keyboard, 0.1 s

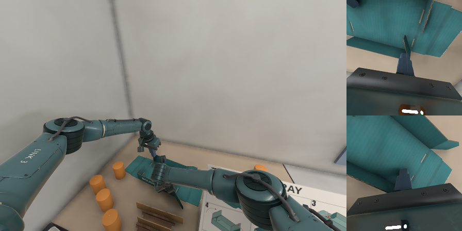R -7 580 397, 18 89 41, 90 -32 29, 0. L -111 521 540, 15 98 9, -89 10 44, 0. Base. Head 16 27. Camera 1446, 0 45 89, 100 0 0

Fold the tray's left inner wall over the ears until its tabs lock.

L> a19 r1 w3 j2
